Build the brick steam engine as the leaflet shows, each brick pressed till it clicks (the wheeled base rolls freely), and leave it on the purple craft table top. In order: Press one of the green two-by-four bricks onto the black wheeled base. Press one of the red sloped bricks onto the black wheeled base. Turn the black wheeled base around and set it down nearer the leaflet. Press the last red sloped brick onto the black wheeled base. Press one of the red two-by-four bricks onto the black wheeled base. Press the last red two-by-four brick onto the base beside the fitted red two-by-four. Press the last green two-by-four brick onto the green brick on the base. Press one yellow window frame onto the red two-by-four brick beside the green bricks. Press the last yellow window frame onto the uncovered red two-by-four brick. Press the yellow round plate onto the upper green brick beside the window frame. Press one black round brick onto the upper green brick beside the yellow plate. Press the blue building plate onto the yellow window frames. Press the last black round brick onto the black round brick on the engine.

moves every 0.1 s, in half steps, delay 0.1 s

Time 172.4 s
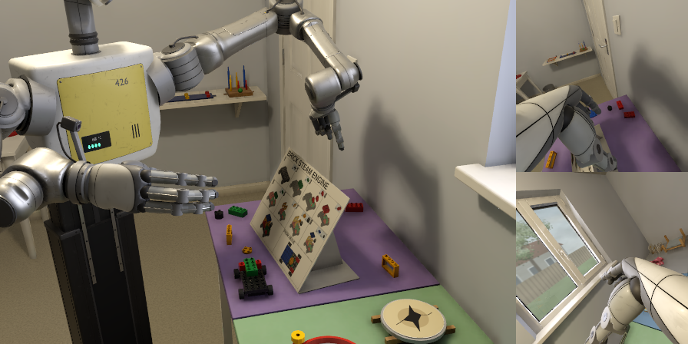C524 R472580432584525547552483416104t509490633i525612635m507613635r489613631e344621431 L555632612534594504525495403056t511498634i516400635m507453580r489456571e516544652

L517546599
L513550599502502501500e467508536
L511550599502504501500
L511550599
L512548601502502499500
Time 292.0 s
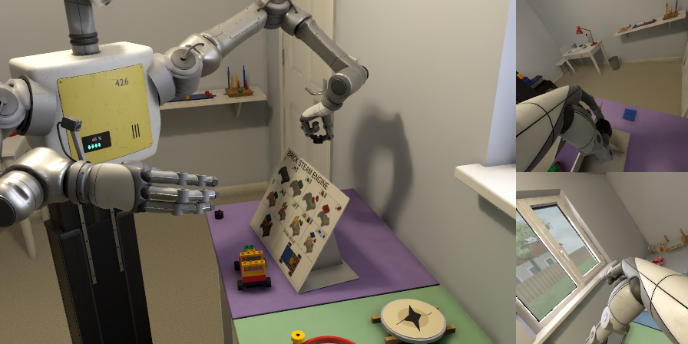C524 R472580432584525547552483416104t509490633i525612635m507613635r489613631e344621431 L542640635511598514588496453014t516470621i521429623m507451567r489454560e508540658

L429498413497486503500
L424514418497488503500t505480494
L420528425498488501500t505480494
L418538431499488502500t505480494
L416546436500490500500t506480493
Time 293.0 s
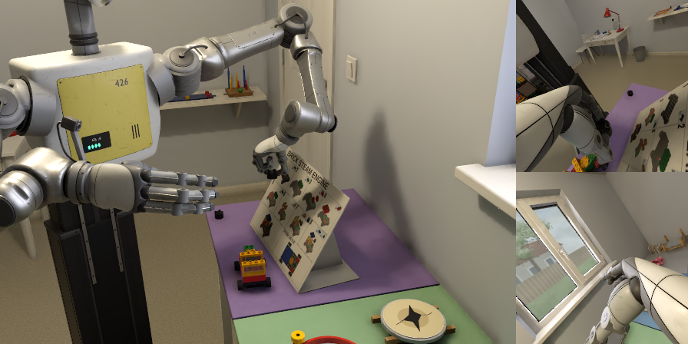C524 R472580432584525547552483416104t509490633i525612635m507613635r489613631e344621431 L504654597509598517595496470014t516470621i521429623m507451567r489454560e525555644

L430572447506498500500t506480493
L437580453508500500500t507480493
L450588457511502499500t507480494
L465594461513502499500t507480494e520598402
L483594466509502498500t507480494e509584419
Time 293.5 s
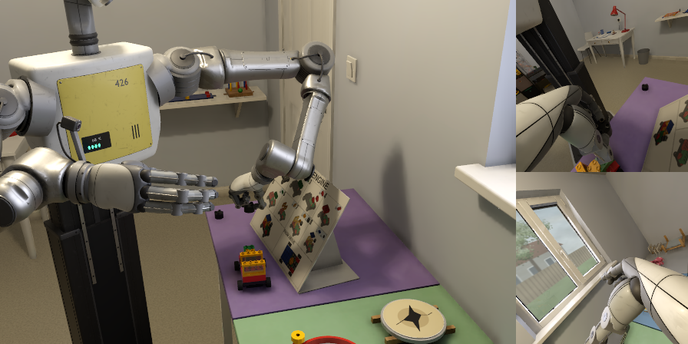C524 R472580431584525547552483416104t509490633i525612635m507613635r489613631e344621431 L487675583510596527596498471014t516470621i521429623m507451567r489454560e538580620

L498586472504502499500t507480493e500568442
L506566481t507480493
L508544486t507480493
L506522493t508480494
Lt508480494
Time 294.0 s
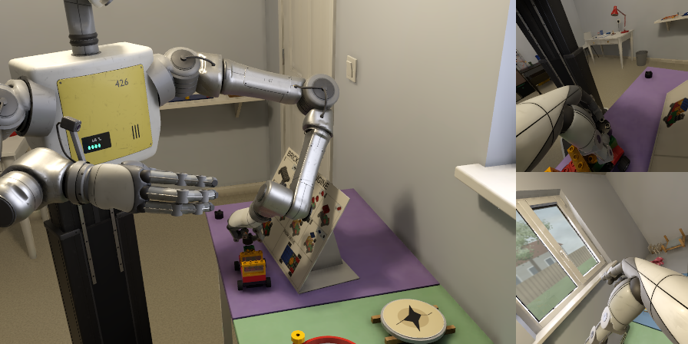C524 R472580431584525547552483416104t509490633i525612635m507613635r489613631e344621431 L486695577510594532595500469014t516470621i521429623m507451567r489454560e538597606

L498500499t508480494
Lt508480493
Lt508480493
L501500498498498499500t508480493
L501504496496496501500t508480494
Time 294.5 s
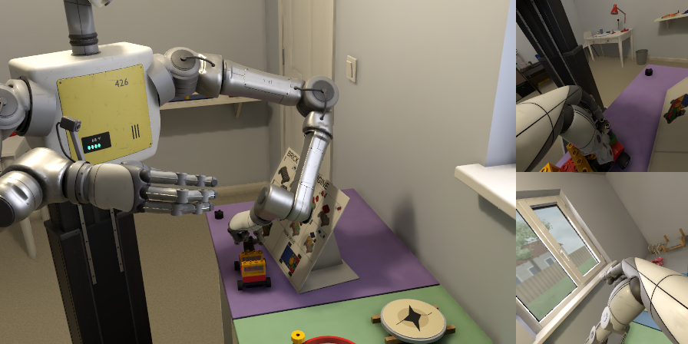C524 R472580431584525547552483416104t509490633i525612635m507613635r489613631e344621431 L487696576511594531595499469014t516470621i521429623m507451567r489454560e538598605

L499506496t509480494
L498504499498498499500t509480493
L498502501t509479493
L499504502t509479493
Lt509480493
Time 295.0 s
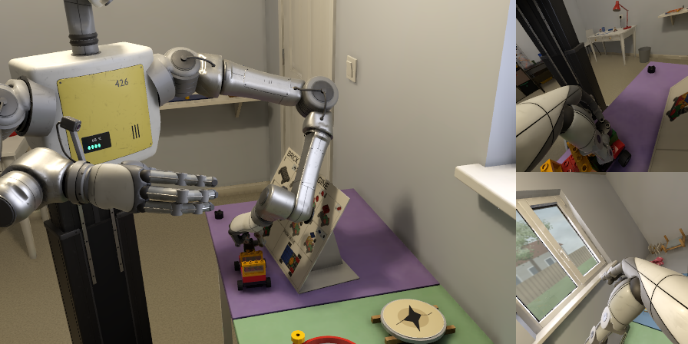C524 R472580431584525547552483416104t509490633i525612635m507613635r489613631e344621431 L487698575510595529596499472014t516470621i521429623m507451567r489454560e538598606

L498504501t509480493
Lt509480494
Lt509480494
Lt510480494
Lt510479494
Lt510476492i501524488
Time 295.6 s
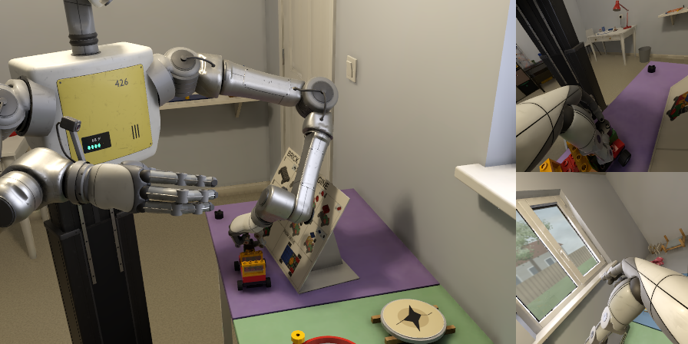C524 R472580431584525547552483416104t509490633i525612635m507613635r489613631e344621431 L487698575510595529596499472014t516470621i521429623m507451567r489454560e538598606

L499508502t510474491i502526487
L501512502t511474490i500527485
L501514502t511474490i499528484
L501516502498500501500t511473490i505525488
Lt511473491i505524489
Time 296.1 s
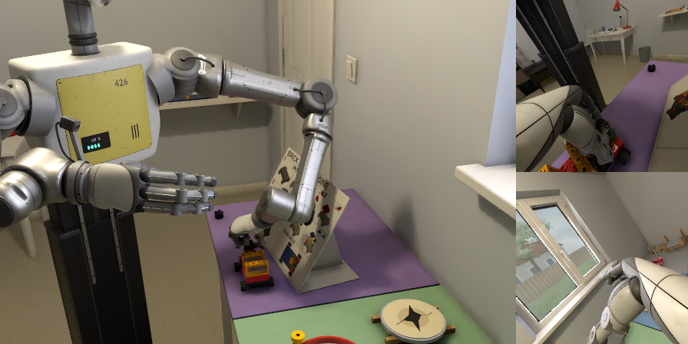C524 R472580431585525547552483416104t509490633i525612635m507613635r489613631e344621431 L487699575510595529596499472014t516470621i518429622m507451567r489454560e537599606

L503518505t502473491i505526487
Lt502473491
Lt502473492
Lt502474492
Lt502474492
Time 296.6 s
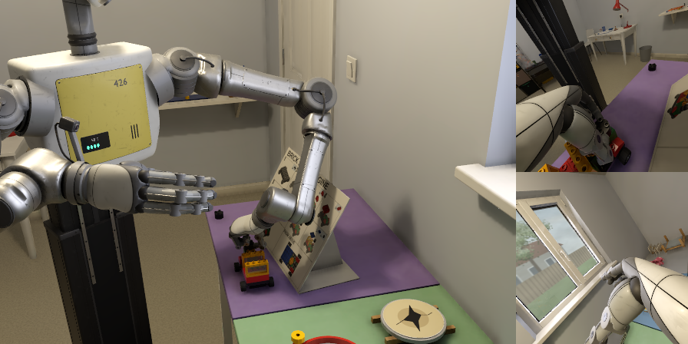C524 R472580431585525547552483416104t509490633i525612635m507613635r489613631e344621431 L487700575509595528596499472014t516470620i520429622m507451567r489454560e537599607

Lt501480495i502520492
L501510504t500493499i500507498
L499504502t500501500i500500501
L499500502
L499498502i501499500
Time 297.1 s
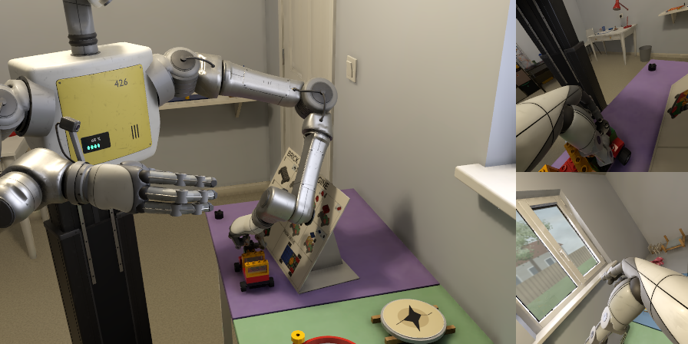C524 R472581431585525547552483416104t509490633i525612635m507613635r489613631e344621431 L487700575509595528596499472017t516472620i519428623m507451567r489454560e537599606

L498496501t500501500
L498492501t500503500i500498499
L497472497t499507501i499493500m500501504r500501503
L497448497500498500500t498510503i497489502m500502507r500501506
L502424507502496501500t498511507i498488506m500502508r500501506
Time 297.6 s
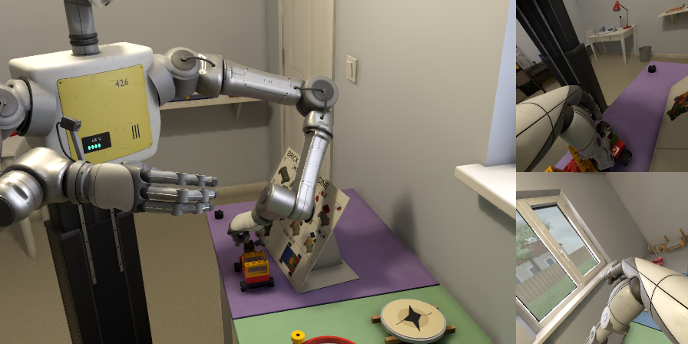C524 R472580431584525547552483416104t509490633i525612635m507613635r489613631e344621431 L487695574509596528596499472024t515477621i519422623m507452570r489454562e538598607

L510406522504492499500t498510508i499492507m500500507r500501506
L517402536504490499500t498507505i499495505m500500505r500501505
L520402547506490500500t499502502m500500503r500501504
L521404552506488500500i499499501m500500502
L521404550506488500500
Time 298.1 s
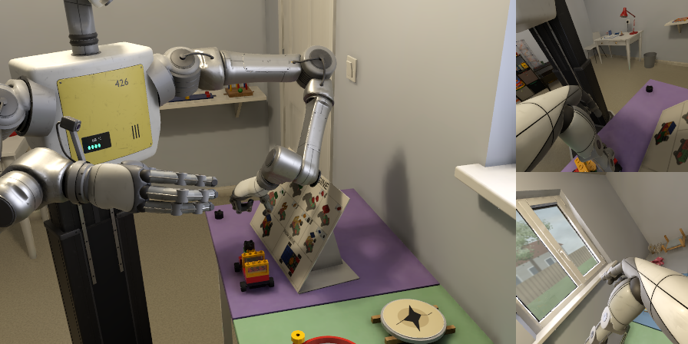C524 R472580432584525547552483416104t509490633i525612635m507613635r489613631e344621431 L491671582507595532598499479041t513489630i516410631m507453579r489456571e538580620

L522404552506488500500
L524406555509488498500
L525410557509488498500
L526412562508490500500
L531416567506490500500
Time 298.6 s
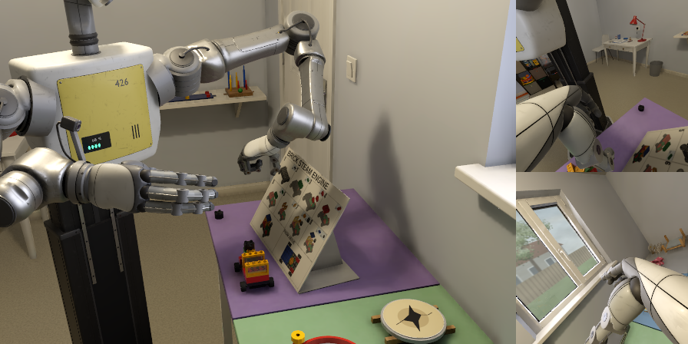C524 R472580432584525547552483416104t509490633i525612635m507613635r489613631e344621431 L497646597504593537599499490041t513488630i516410631m507453580r489456571e528558640

L533422574506488500500
L535432581508488500500
L538442586508488500500
L540454591508488500500
L543468598508488500500e444472536
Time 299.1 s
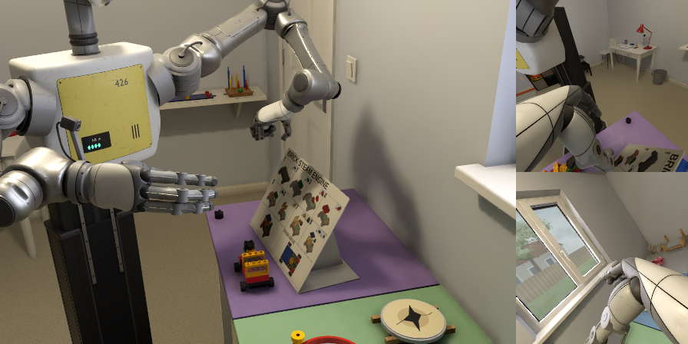C524 R472580432584525547552483416104t509490633i525612635m507613635r489613631e344621431 L506628617500591541600500501041t513488630i516410631m507453580r489456571e509541658

L544484600508490500500e454480530
L545498603506490500500e468486518
L545510603508490500500e483492508
L544522600508490500500
L541536595509490498500
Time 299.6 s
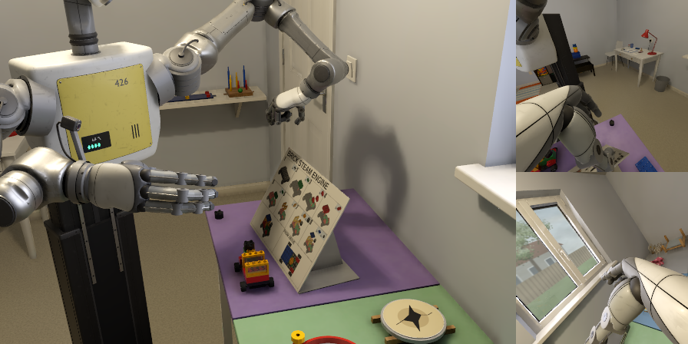C524 R472580432584525547552483416104t509490633i525612635m507613635r489613631e344621431 L518627643494589546599501511041t513488630i516410631m507453580r489456571e497535665

L541548591507488498500
L538558586506490500500
L534566583506490500500
L532574576506490500500
L530580571506490500500
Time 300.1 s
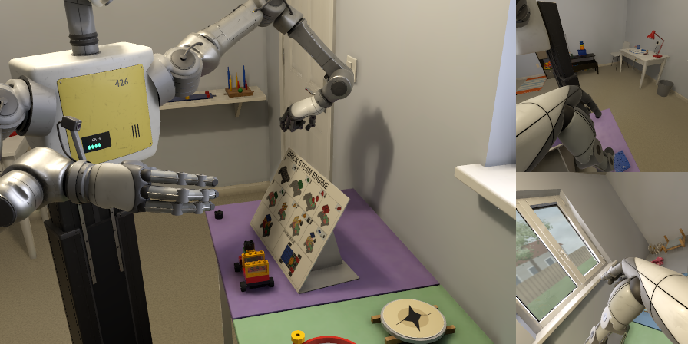C524 R472580432584525547552483416104t509490633i525612635m507613635r489613631e344621431 L529642666488586549598501522041t513488630i516410631m507453580r489456571e504539661

L525586564506492500500
L519592557505494497500
L510600546503496497500
L501604534502498499500
L489604516e539580467
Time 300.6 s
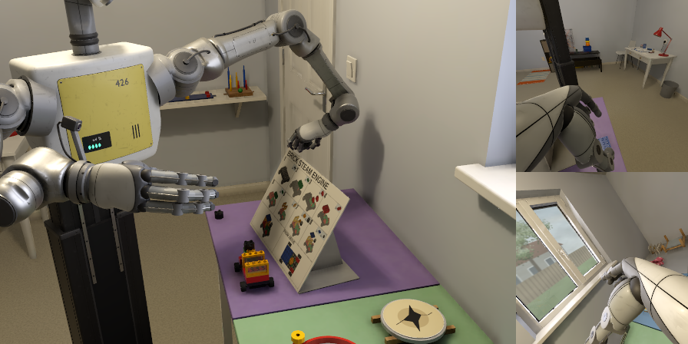C524 R472580432584525547552483416104t509490633i525612635m507613635r489613631e344621431 L534666681483584552596501529041t513488630i516410631m507453580r489456571e518556654

L477606500
L467602484
L459598478
L455588475
L455578475
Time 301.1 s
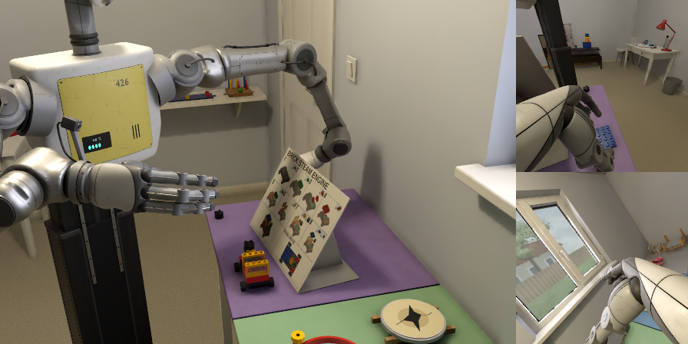C524 R472580432584525547552483416104t509490633i525612635m507613635r489613631e344621431 L527694678483584552596501529041t513488630i516410631m507453580r489456571e525577647

L460558480
L467538484
L480518490
hold
hold
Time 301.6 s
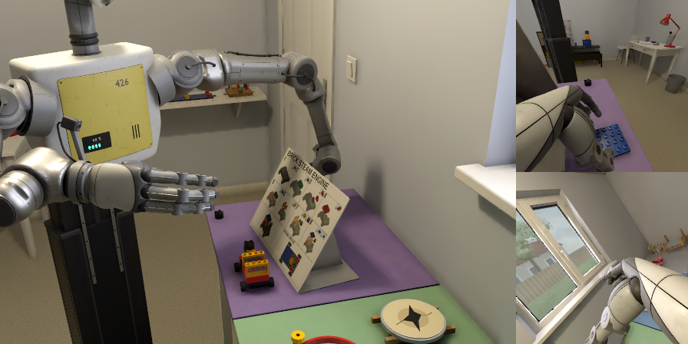C524 R472580432584525547552483416104t509490633i525612635m507613635r489613631e344621431 L519706674484584552596500529041t513488630i516410631m507453580r489456571e526586645

L498498501
hold
hold
L495518509
L493538519
L490542522
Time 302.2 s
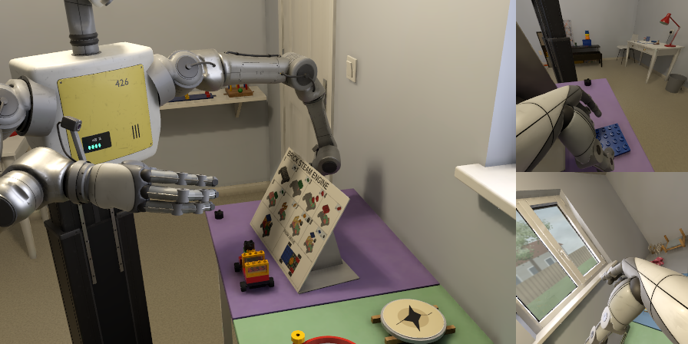C524 R472580432584525547552483416104t509490633i525612635m507613635r489613631e344621431 L519707675484584552596500529041t513488630i516410631m507453580r489456571e526588645

L493536519
L494524513
L496514507
hold
hold
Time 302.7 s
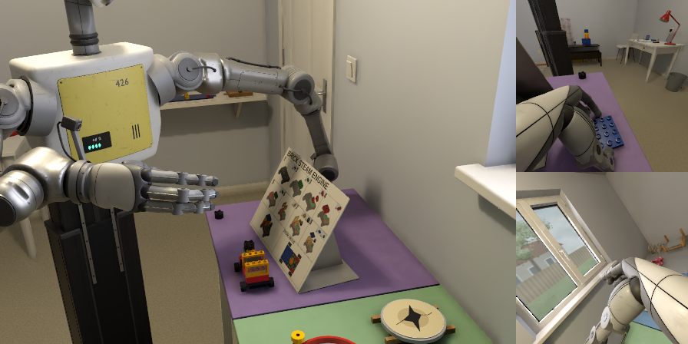C524 R472580432584525547552483416104t509490633i525612635m507613635r489613631e344621431 L518716679484584552596500529041t513488629i516410631m507453580r489456571e524597644

hold
hold
Lt501497497i500503497
Lt501495495i500505495
Lt501495495i500504495
Lt500498499i500500501
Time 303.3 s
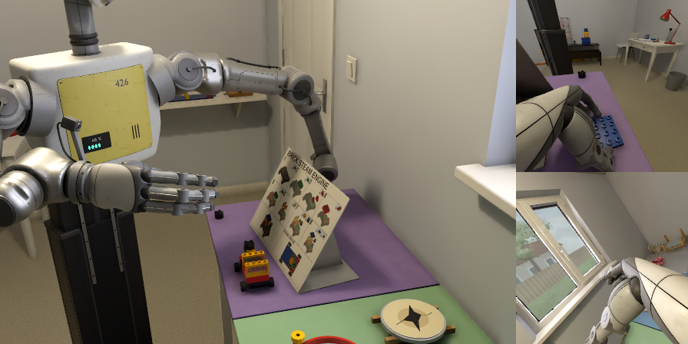C524 R472580432584525547552483416104t509490633i525612635m507613635r489613631e344621431 L518716679484584552596500529036t513485626i516413628m507453580r489456571e524598645

L496498499t500496502i501504501m500500499r500500499
Lt500494501i501507499m500500497r500500497
Lt500493500i501508498m500500496
Lt500494499i500506498r500500497
Lt500492499i500507498m500500497r500500497
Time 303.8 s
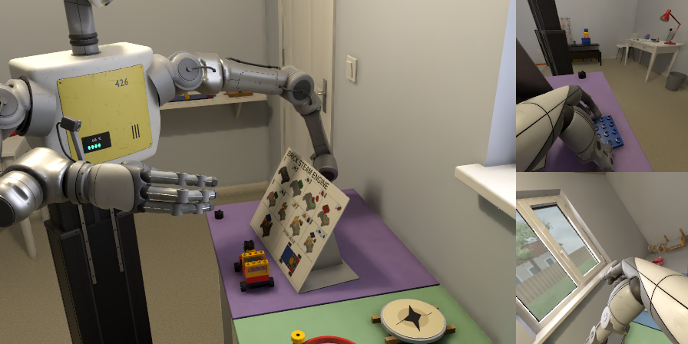C524 R472580431584525547552483416104t509490633i525612635m507613635r489613631e344621431 L518716679484584552596500529033t514484626i517416627m507453577r489456569e524598645

Lt501492499i501508498m500500497
Lt500491499i501510498m500500497r500499497
L496488505t500490498m500500497
L496466515t500489498i501512497r500499498
L493438525t501488498i502512497m500499498r500499498
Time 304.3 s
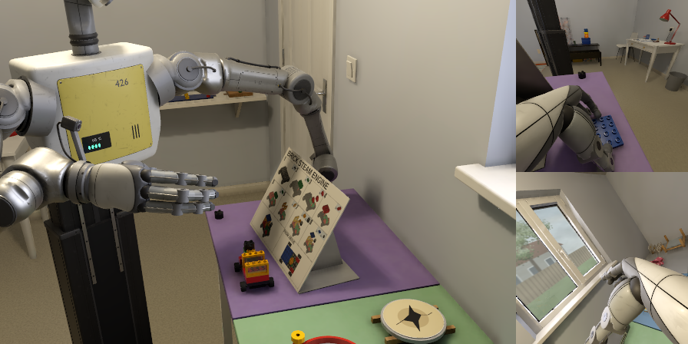C524 R472580432584525547552483416104t509490633i525612635m507613635r489613631e344621431 L518715680484584552596500529033t514484626i516416627m507453572r489455564e524597645

L491414533t501487498i502513497m500499498
L488400534t501486497i502514496
L489394530t501485497i502515496m500500498r500499499
L480396517500500500500t501484497r500499498
L465400498498502499500t501484497
